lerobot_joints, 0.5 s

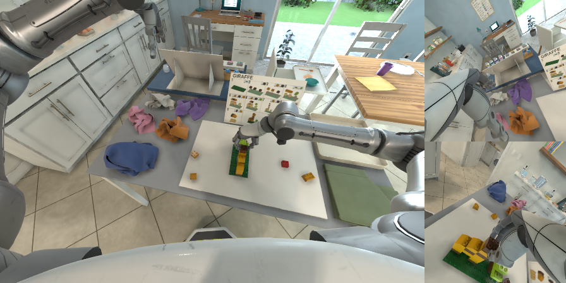R joints 40 65 -59 126 73 -48 -11, 505 -175 157, 0 0 -100, 25 97 0, 26, tips 15 30 134, 26 72 135, 7 72 135, -11 46 60. L joints 82 51 -50 109 64 -97 68, 688 140 515, 0 0 -100, -100 0 0, 104, tips 9 10 133, 25 -112 135, 6 -113 135, -11 -113 131. Torso joints 794. Base. Camera 130 -5 724, 59 -4 -81, -6 -100 0
{"right_j1.pos": 40.4, "right_j2.pos": 64.7, "right_j3.pos": -59.0, "right_j4.pos": 126.5, "right_j5.pos": 72.7, "right_j6.pos": -48.4, "right_j7.pos": -11.3, "right_grip.pos": 25, "right_thumb_x.pos": 15.2, "right_thumb_y.pos": 30.0, "right_thumb_z.pos": 133.6, "right_index_x.pos": 26.0, "right_index_y.pos": 72.0, "right_index_z.pos": 134.9, "right_middle_x.pos": 7.1, "right_middle_y.pos": 71.8, "right_middle_z.pos": 135.0, "right_ring_x.pos": -10.9, "right_ring_y.pos": 46.2, "right_ring_z.pos": 60.1, "left_j1.pos": 82.0, "left_j2.pos": 51.1, "left_j3.pos": -50.1, "left_j4.pos": 108.6, "left_j5.pos": 64.0, "left_j6.pos": -97.3, "left_j7.pos": 67.8, "left_grip.pos": 100, "left_thumb_x.pos": 8.8, "left_thumb_y.pos": 10.0, "left_thumb_z.pos": 133.1, "left_index_x.pos": 24.9, "left_index_y.pos": -112.5, "left_index_z.pos": 134.8, "left_middle_x.pos": 6.5, "left_middle_y.pos": -112.6, "left_middle_z.pos": 135.3, "left_ring_x.pos": -11.3, "left_ring_y.pos": -113.3, "left_ring_z.pos": 131.3, "t1.pos": 794.1, "forward.pos": 0.0, "left.pos": 0.0, "turn_left.pos": 0.0}

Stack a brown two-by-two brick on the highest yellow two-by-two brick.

{"right_j1.pos": 39.6, "right_j2.pos": 64.2, "right_j3.pos": -59.5, "right_j4.pos": 125.4, "right_j5.pos": 72.1, "right_j6.pos": -47.6, "right_j7.pos": -12.3, "right_grip.pos": 10, "right_thumb_x.pos": 15.2, "right_thumb_y.pos": 58.9, "right_thumb_z.pos": 123.2, "right_index_x.pos": 24.1, "right_index_y.pos": 58.6, "right_index_z.pos": 131.0, "right_middle_x.pos": 5.5, "right_middle_y.pos": 56.9, "right_middle_z.pos": 129.1, "right_ring_x.pos": -10.8, "right_ring_y.pos": 46.1, "right_ring_z.pos": 60.4, "left_j1.pos": 82.1, "left_j2.pos": 50.9, "left_j3.pos": -50.1, "left_j4.pos": 108.2, "left_j5.pos": 63.9, "left_j6.pos": -97.2, "left_j7.pos": 67.6, "left_grip.pos": 100, "left_thumb_x.pos": 8.8, "left_thumb_y.pos": 10.0, "left_thumb_z.pos": 133.1, "left_index_x.pos": 24.9, "left_index_y.pos": -112.5, "left_index_z.pos": 134.8, "left_middle_x.pos": 6.5, "left_middle_y.pos": -112.6, "left_middle_z.pos": 135.3, "left_ring_x.pos": -11.3, "left_ring_y.pos": -113.3, "left_ring_z.pos": 131.3, "t1.pos": 793.6, "forward.pos": 0.0, "left.pos": 0.1, "turn_left.pos": 0.0}
